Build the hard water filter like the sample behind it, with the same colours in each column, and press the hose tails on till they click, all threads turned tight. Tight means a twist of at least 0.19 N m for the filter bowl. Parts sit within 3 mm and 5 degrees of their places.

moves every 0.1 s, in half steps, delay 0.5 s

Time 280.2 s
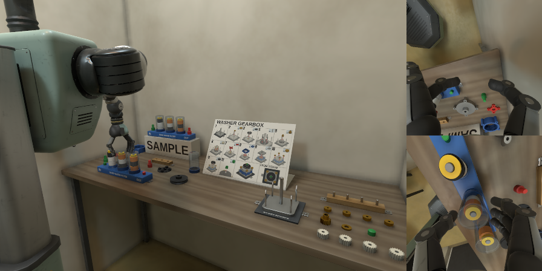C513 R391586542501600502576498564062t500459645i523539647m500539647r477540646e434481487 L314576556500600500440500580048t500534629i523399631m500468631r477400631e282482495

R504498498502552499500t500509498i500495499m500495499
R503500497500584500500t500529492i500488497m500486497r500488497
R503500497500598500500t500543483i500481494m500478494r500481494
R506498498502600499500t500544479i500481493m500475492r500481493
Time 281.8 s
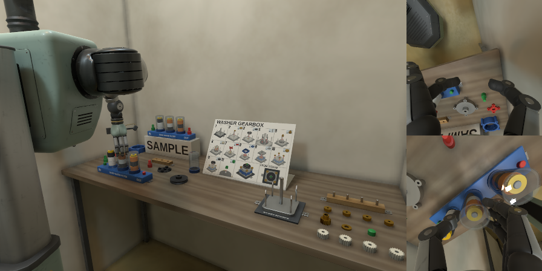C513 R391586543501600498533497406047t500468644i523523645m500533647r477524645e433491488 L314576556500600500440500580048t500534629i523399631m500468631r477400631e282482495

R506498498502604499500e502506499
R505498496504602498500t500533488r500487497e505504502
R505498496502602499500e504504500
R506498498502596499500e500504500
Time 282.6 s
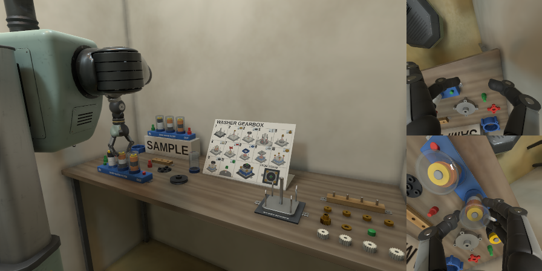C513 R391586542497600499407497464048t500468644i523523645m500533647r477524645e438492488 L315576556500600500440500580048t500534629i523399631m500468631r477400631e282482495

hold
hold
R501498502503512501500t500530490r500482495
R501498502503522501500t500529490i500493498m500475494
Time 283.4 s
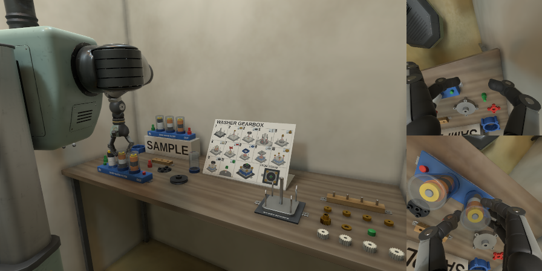C513 R391586541497600498401497490047t500468644i523520645m500533647r477527646e438492488 L315576556500600500440500580048t500534629i523399631m500468631r477400631e282481495

R501498497500500500500
hold
hold
hold
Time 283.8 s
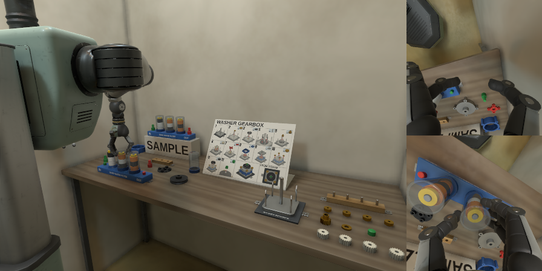C513 R391586541497600499400497501047t500468644i523520645m500533647r477527646e439493488 L315576556500600500440500580048t500534629i523399631m500468631r477400631e282481495

R503498497
hold
hold
hold
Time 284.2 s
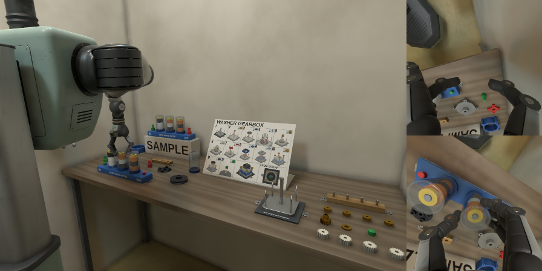C513 R391586541497600498400497500047t500468644i523520645m500533647r477527646e439492488 L315576556500600500440500580048t500534629i523399631m500468631r477400631e282481495

Rt500526492i500496498r500484495
R502498499500500500500t500513497i500498499m500489498r500492498
R501498502503500501500t500499500i500500501m500500501r500500501
Ri500501500m500501500r500501500
hold
R503500501500500500500t500500499i500501500m500500499r500501500
Rt500499500i500502500m500501500r500501500
Rt500495500i500507500m500505500r500506500
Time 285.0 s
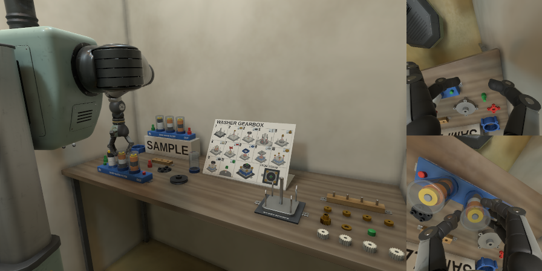C513 R391586541497600498400497500048t500468644i523520645m500533647r477528646e439492488 L315576556500600500440500580048t500534629i523399631m500468631r477400631e282481495

Rt500490501i500518501m500509500r500512500
Rt500490501i500524501
Rt500494500m500504499r500507500
R500494496t500499500i500506500m500500499
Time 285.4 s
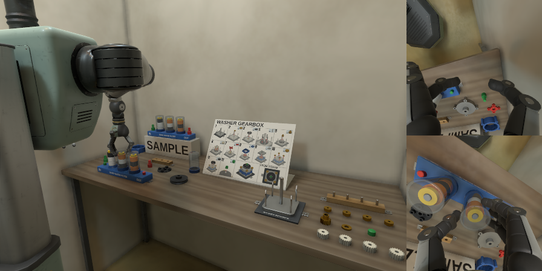C513 R391586542496600500400496500052t500466644i523521645m500535647r477529646e440492488 L315576556500600500440500580048t500534629i523399631m500468631r477400631e282481495

R502476495i500499500m500498500
R508454492i500497500m500498500e504460498
R533446482e539440499
R563450465e576444496
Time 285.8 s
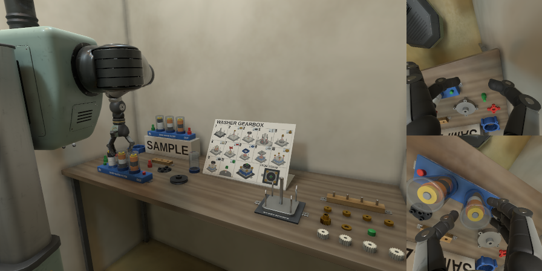C513 R391586542496600500400496500066t500459645i523536646m500543647r477539647e439492488 L315576556500600500440500580048t500534629i523399631m500468631r477400631e282481495

R583468454i500499500e598464491
R592486451
R596496451499500498500
R594502450
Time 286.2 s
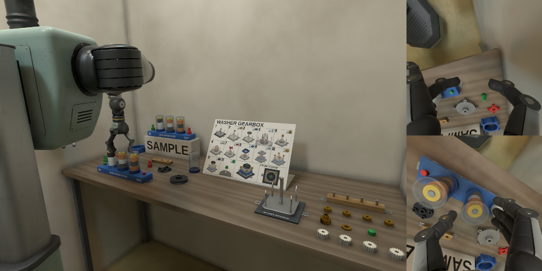C513 R391581542496600500400496500067t500457645i523542646m500542646r477541646e441488488 L315576556500600500440500580048t500534629i523399631m500468631r477400631e282481495

R589504449
R591502449e583492465
R594502450499500498500
R592502451
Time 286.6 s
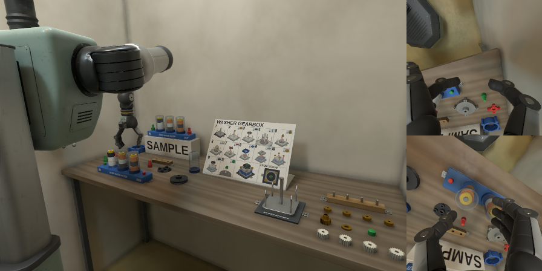C513 R408574534496600500400496500067t500457645i523542646m500542646r477541646e462479486 L315576556500600500440500580048t500534629i523399631m500468631r477400631e282481495

R594504450
R596502449
R592502451499500498500
R594502450e562498441
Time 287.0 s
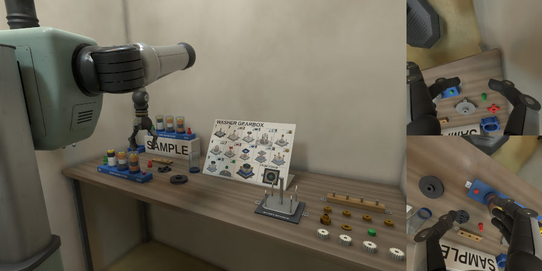C513 R428575523497600500400497499067t500457645i523541646m500542646r477541646e483477479 L314576556500600500440501580048t500534629i523399631m500468631r477400631e282482495

R592502451e558496437
R594502450
R594502450501500497500
R588502452
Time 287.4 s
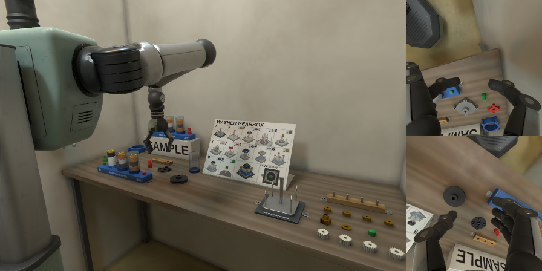C513 R448575513498600500400498499067t500457645i523541646m500542646r477541646e501477467 L315576556500600500440500580048t500534629i523399631m500468631r477400631e282482495

R572502459
R554502469
R528500484
hold
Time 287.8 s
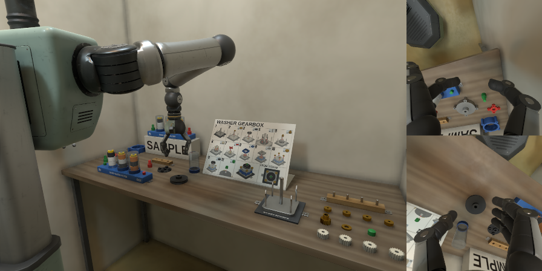C513 R469576502498600500400498500067t500457645i523541646m500542646r477541646e516477452 L315576556500600500440500580048t500534629i523399631m500468631r477400631e282482495

R499498498
hold
hold
hold
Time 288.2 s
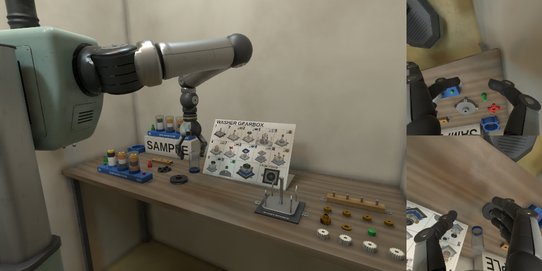C513 R485577494499600501400499499067t500457645i523541646m500542646r477541646e525480437 L315576556500600500440500580048t500534629i523399631m500468631r477400631e282482495

hold
R497498499
hold
hold
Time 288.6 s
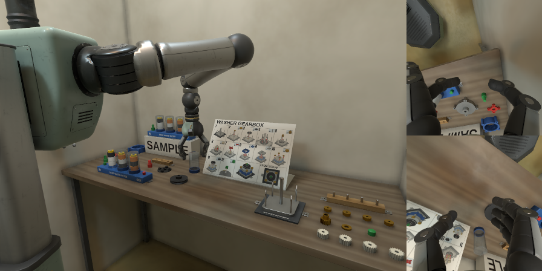C513 R486577493500600501400500499067t500457645i523541646m500542646r477541646e526480436 L315576556500600500440500580048t500534629i523399631m500468631r477400631e282482495

hold
B503499497
B511494489
B522487476
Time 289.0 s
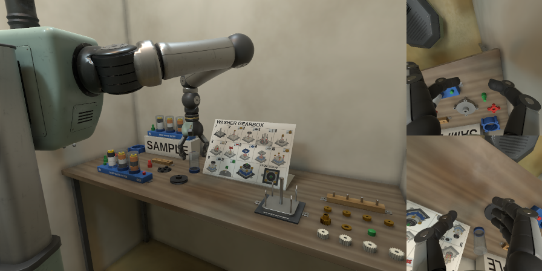C513 R486577493500600501400500499067t500457645i523541646m500542646r477541646e525480436 L315576556500600500440500580048t500534629i523399631m500468631r477400631e282482495

B532481465
B540477457
B542475455
B540476457
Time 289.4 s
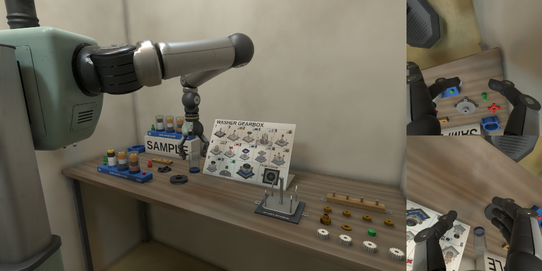C513 R487577493500600501400500500067t500457645i523541646m500542646r477541646e526480436 L316576557500600500441500581048t500534629i523399631m500468631r477400631e282482496

B532481465
R492492490 B523487475
B511494487
hold
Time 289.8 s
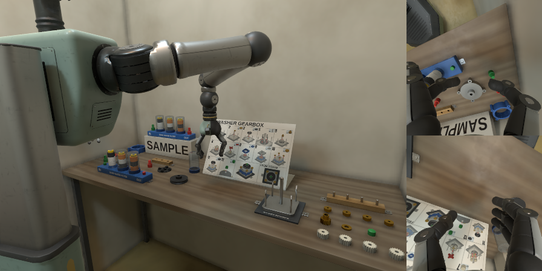C513 R509577494500600501401500511066t500457645i523541646m500542646r477541646e539480434 L347576577500600500450501587048t500534629i523399631m500468631r477400631e303482516

hold
hold
hold
hold
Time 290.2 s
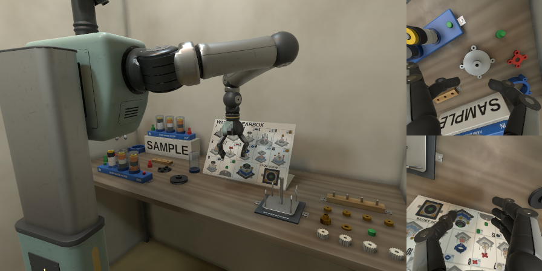C513 R529578493499600501402499521066t500457645i523541646m500542646r477541646e554480429 L376576591499600500459500591048t500534629i523399631m500468631r477400631e328481537

hold
hold
hold
hold
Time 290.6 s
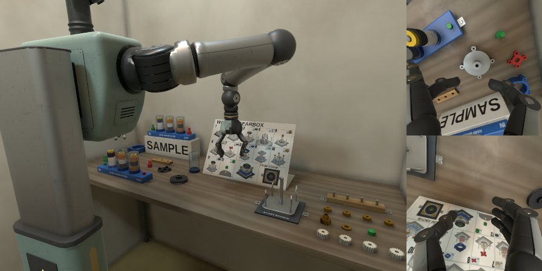C513 R527576492500600501402500521066t500457645i523541646m500542646r477541646e554480429 L373576590500600500459500591048t500534629i523399631m500468631r477400631e329481538

hold
hold
hold
hold
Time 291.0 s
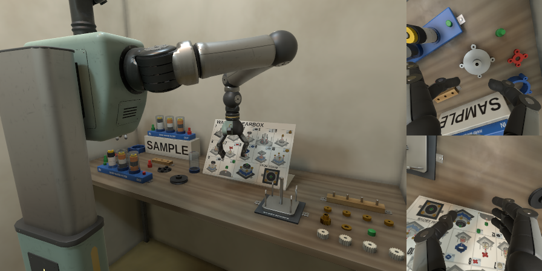C513 R528577493500600501402500521066t500457645i523541646m500542646r477541646e554480429 L375576591500600500459500591048t500534629i523399631m500468631r477400631e329482538

hold
hold
Lt500502503i500499499m500498503r500498499
Lt500511511i500506505m500488511r500506505
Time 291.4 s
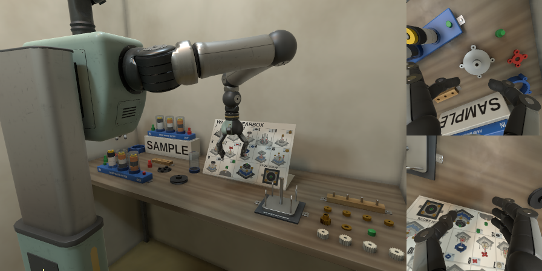C513 R528577493500600501402500521066t500457645i523541646m500542646r477541646e554480429 L374576591500600500459500591048t500534629i523399631m500468631r477400631e329482538

Lt500524516i500517511m500473515r500517511
Lt500536513i500519512m500466512r500523514
Lt500528507i500519510m500472505r500521511
Lt500520500i500511504
Lm500494500
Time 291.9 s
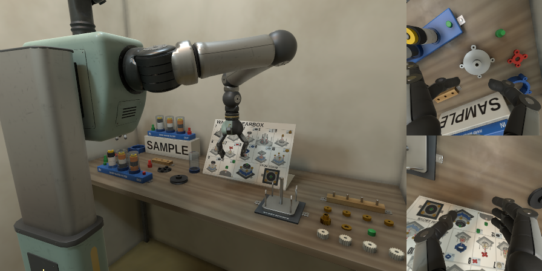C513 R528577493500600501402500521066t500457645i523541646m500542646r477541646e554480429 L374576591500600500459500591049t500534630i523400631m500467631r477399631e329482538

Li500500498m500498500
Lm500501500
L510498494500494500500t500495500i500502499m500505500r500504500
L527500487500486500500t500491500i500506500m500508500r500508500
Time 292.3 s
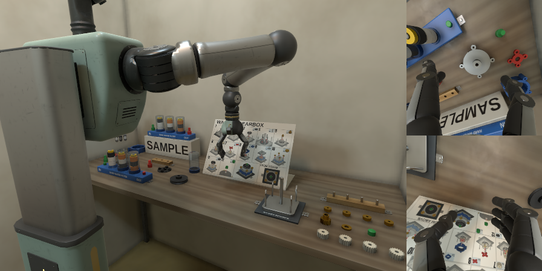C513 R528577493500600501402500521066t500457645i523541646m500542646r477541646e554480429 L374576591500600500459500591108t500562646i523419645m500437647r477417643e329482538

L545500479500476500500t500488500i500509500m500510500r500510500e525496509
L560500473500468500500t500490500i500510500m500510500r500510500e535490511
L568498471502464499500t500492500i500511500m500511500r500510500e538494512
L568500471502464499500t500494500i500511500m500511500r500511500
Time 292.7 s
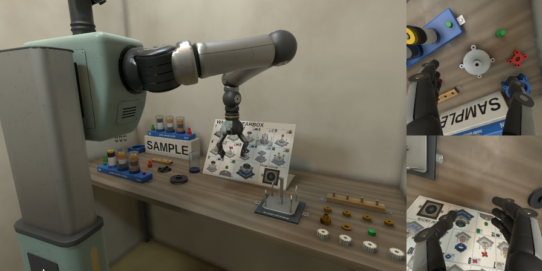C513 R528577493500600501402500521066t500457645i523541646m500542646r477541646e554480429 L374576591500600500459500591126t500575645i523427647m500427647r477426646e329482538

L566500470500464500500t500495500i500509500m500505500r500509500
L566500470500464500500t500494500i500503500m500504500r500504500e548498512
L566500472501464497500t500497500i500499500m500501500r500499500e552490511
L566500472501464497500t500501500i500501500m500504500r500502500
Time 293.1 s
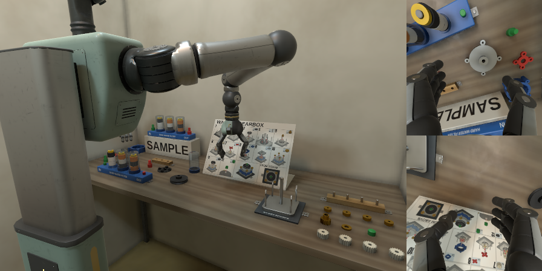C513 R528577493500600501402500521066t500457645i523541646m500542646r477541646e554480429 L383577587500600499444500583108t500563645i523436647m500438647r477437647e333481539

L567500470500464500500i500501500m500501500r500501500
L566500472500464500500t500498500i500503500m500501500r500502500e560496508
L566500472499464498500t500498500i500499500m500501500r500500499e556490505
L564500471501464497500t500494500i500501500m500502500r500502500e554500504
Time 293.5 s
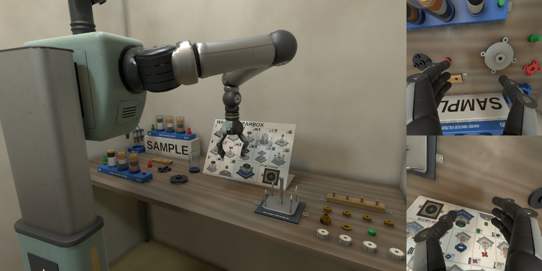C513 R528577493500600501402500521066t500457645i523541646m500542646r477541646e554480429 L399577581500600500423500564093t500557646i523447647m500447647r477447647e342481542

L566500470502464499500t500498499m500499500r500501500
L566500470500464500500i500500499m500501500r500501500
L566500470499464498500t500496500i500502500m500502500r500503500e562498498
L565500473501464497500t500500499i500499500m500499500r500501500e563496495
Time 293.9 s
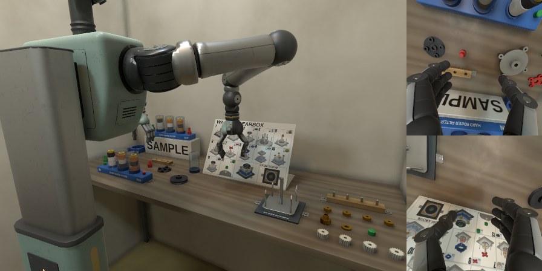C513 R528577493500600501402500521066t500457645i523541646m500542646r477541646e554480429 L414577575500600500409500540090t500557646i523447647m500449647r477448647e352480544

L565498473502464499500t500499500i500501500r500499500e560506494
L566500470499464498500t500501500e562516493
L566500470499464498500e563506489
L564500471499464498500e569498484
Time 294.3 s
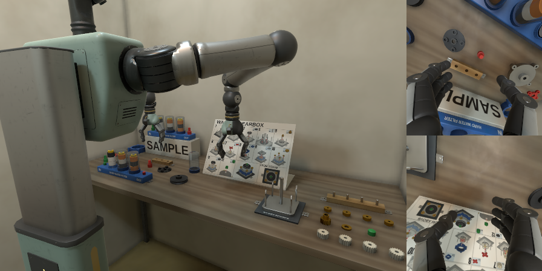C513 R528577493500600501402500521066t500457645i523541646m500542646r477541646e554480429 L429577569500600501401500514086t500553645i523448647m500450647r477449647e364481544

L566500470502464499500e567506483
L565498473502464499500e564514482
L562502472499464498500e562514478
L564500471499464498500e566504472
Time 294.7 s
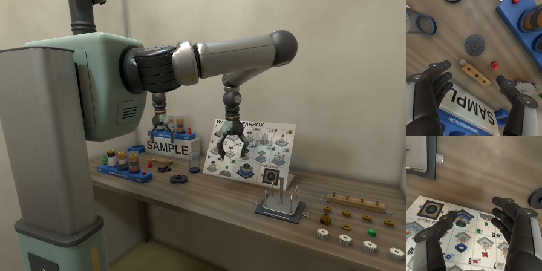C513 R528577493500600501402500521066t500457645i523541646m500542646r477541646e554480429 L444578563501600501401501486086t500552645i523449647m500449647r477449647e377481543

L565498473501464497500e567506470
L565500473501464497500e567514468
L563508469501464497500
L562512472501464497500
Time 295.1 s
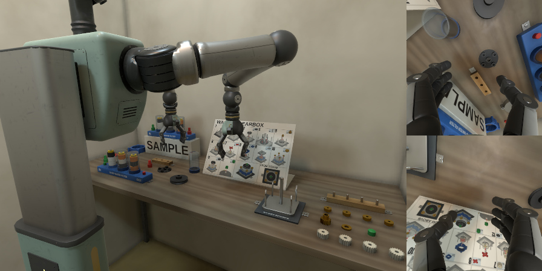C513 R528577493500600501402500521066t500457645i523541646m500542646r477541646e554480429 L458578557500600501409501460087t500553645i523449647m500449647r477449646e391482539

L549518477500470500500
L531522485500476500500
L514516492502486499500
L501506497501494497500
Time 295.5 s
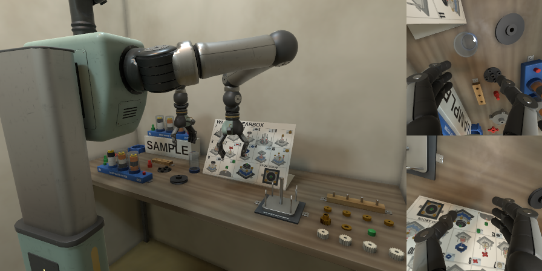C513 R528577493500600501402500521066t500457645i523541646m500542646r477541646e554480429 L473579551501600501423502436087t500553645i523449647m500449647r477449646e405483533

hold
L495498498
hold
hold
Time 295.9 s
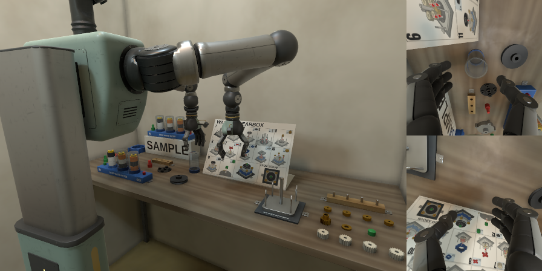C513 R528577493500600501402500521066t500457645i523541646m500542646r477541646e554480429 L485583547501600501441501420087t500553645i523449647m500449647r477449646e417489526

L494506496t500497500i500502500m500502500r500502500
L489518494t500494500i500505500m500505500r500506500
L489528494t500490500i500509500m500509500r500509500
L492534497t500489500i500511500m500511500r500511500
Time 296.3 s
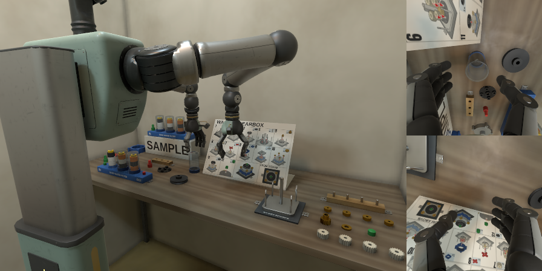C513 R528577493500600501402500521066t500457645i523541646m500542646r477541646e554480429 L485584547502600502443502418087t500553645i523449647m500449647r477449646e417490526

L495530498i500512500m500511500r500512500
L497520497t500494500i500512500m500512500r500512500
L497508497t500495500i500512500m500512500r500512500
Lt500493500i500505500m500505500r500505500
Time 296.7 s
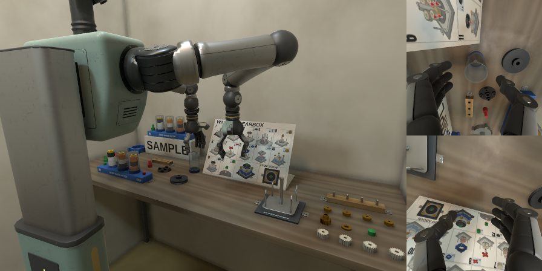C513 R528577493500600501402500521066t500457645i523541646m500542646r477541646e554480429 L485586546502600502443502418083t500551645i523451647m500451647r477451646e416491526

Lt500490500i500505500m500505500r500505500
Lt500493499i500504499m500504499r500503499
Lt500477494i500513497m500515496r500512497
Lt500463485i500520494m500525493r500520494
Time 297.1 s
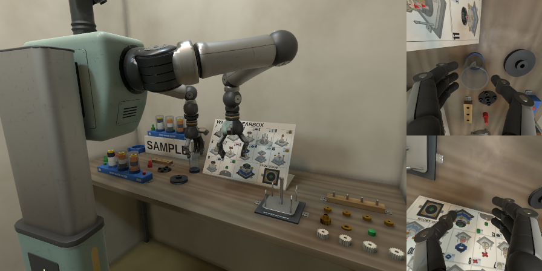C513 R528577493500600501402500521066t500457645i523541646m500542646r477541646e554480429 L484592546502600502443502418061t500541645i523464647m500463647r477464647e416496526

Lt500460482i500520494m500530491r500520494
Lt500460482i500521494m500533490r500521494
L495498498t500463484i500519494m500532490r500519494
L493498499t500465486i500517495m500531491r500518495
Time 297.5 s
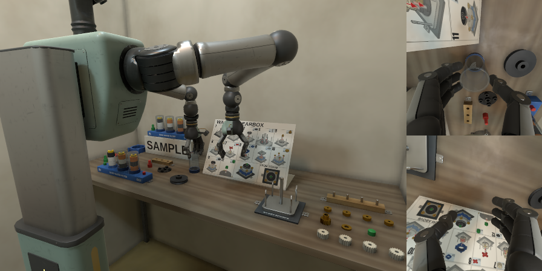C513 R528577493500600501402500521066t500457645i523541646m500542646r477541646e554480429 L484593546502600502443502418051t500536645i523471647m500467647r477471646e416496526

Lt500467488i500516495m500529492r500516496
Lt500469489i500515495m500528492r500515496
Lt500471490i500514496m500527493r500514496
Lt500472491i500513496
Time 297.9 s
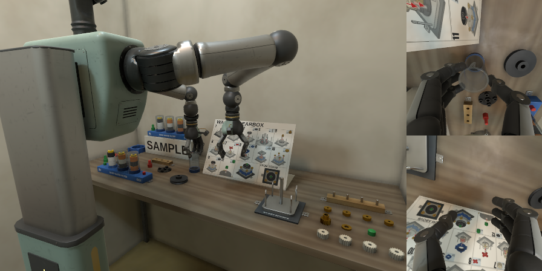C513 R528577493500600501402500521066t500457645i523541646m500542646r477541646e554480429 L484593546502600502443502418048t500532644i523477646m500467647r477476645e416496526

L496484500t500473491m500526493r500513496
L495458498t500474492i500512497m500525494
L480436500r500512497e483456516
Re500502504 L457424501500496500500e457444527
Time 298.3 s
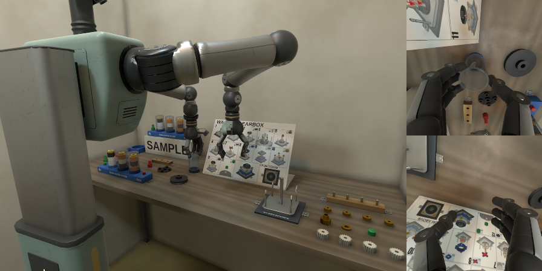C513 R528577493500600501402500521066t500457645i523541646m500542646r477541646e554480429 L484593546502600502443502418048t500533644i523477646m500467647r477476646e416496526

L431424505500492500500e437432535
L411440505498490501500e419450540
L398450506498490501500e408456539
L394466506498490501500t500475493i500511497m500524494r500511497e408456530
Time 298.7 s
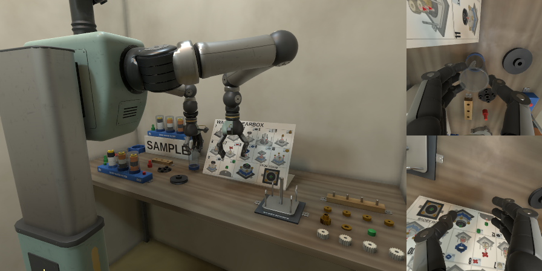C513 R528577493500600501402500521066t500457645i523541646m500542646r477541646e554480429 L484587546502600502443503418048t500533644i523477646m500468647r477476646e415493527

L396472507498490501500e407460522
L396470507500490500500m500523494
L394470506500490500500t500475493i500510497
L395470507499490503500r500510497e407480506
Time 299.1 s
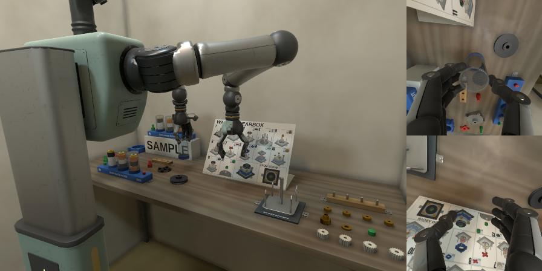C513 R528577493500600501402500521066t500457645i523541646m500542646r477541646e554480429 L468572547502600502448503415048t500533644i523477646m500468647r477476646e400480535

L395472507499490503500e413466495
L395470507500490500500e410464488
L394470506500490500500e402478485
L396470505498490501500e403490482
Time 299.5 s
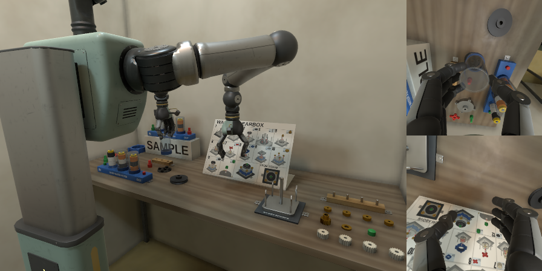C513 R528577493500600501402500521066t500457645i523541646m500542646r477541646e554480429 L445566548502600503454503411048t500534644i523477646m500468647r477476646e377472541

L392470506498490501500e406482472
L395470507501490502500e414476465
L395470507501490502500e413488463
L396474507498490501500e415504462
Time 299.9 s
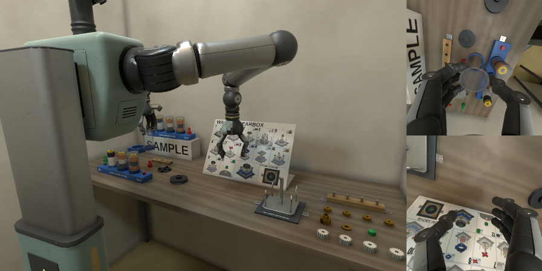C513 R528577493500600501402500521066t500457645i523541646m500542646r477541646e554480429 L423560550501600503461503408048t500534644i523477646m500468647r477476646e355465541

L396488507498490501500e417516461
L396508507501490502500
L419526504501492502500
L454540500501494502500
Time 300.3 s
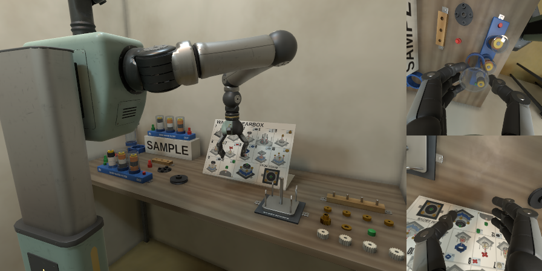C513 R528577493500600501402500521066t500457645i523541646m500542646r477541646e554480429 L399554552501600503468503405048t500534644i523477646m500468647r477476646e333461534

L482536499501496502500
L497518499
hold
hold
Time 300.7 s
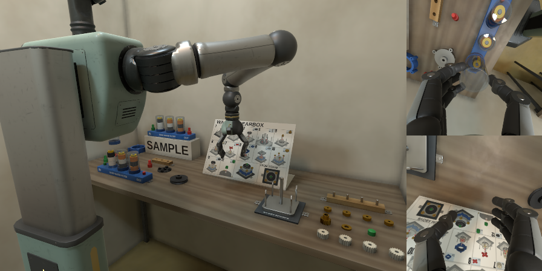C513 R528577493500600501402500521066t500457645i523541646m500542646r477541646e554480429 L377553553501600503475503403048t500534644i523477646m500468647r477476646e313465525

hold
hold
hold
L502500499
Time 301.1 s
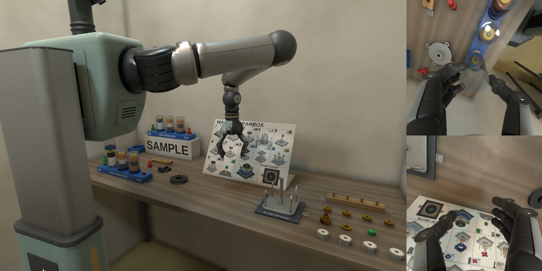C513 R528577493500600501402500521066t500457645i523541646m500542646r477541646e554480429 L374560554500600503478503403048t500534644i523477646m500468647r477476646e309470524

hold
hold
hold
L498510494
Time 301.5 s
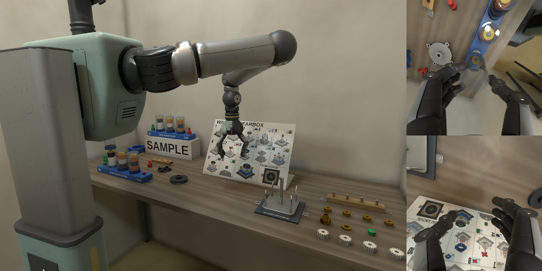C513 R528577493500600501402500521066t500457645i523541646m500542646r477541646e554480429 L374559554500600503478503403048t500534644i523477646m500468647r477476646e309470524

L500522494
L500528496
L499532498
L498548496e506514510
